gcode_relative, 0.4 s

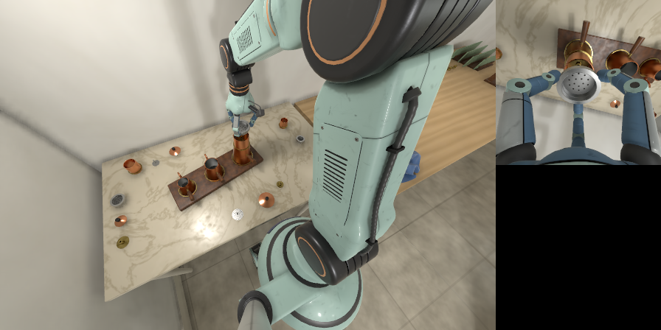R 453 13 236, -1 0 -100, 16 99 0, 63, tips 0 -38 147, 34 20 147, -34 20 147. Base. Camera 31 181 701, 47 -22 -86, -42 -91 0

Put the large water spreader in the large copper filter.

G91 G1 X0.6 Y0.5 Z-4.0 A0.0 B0.0 C0.0 S47.7
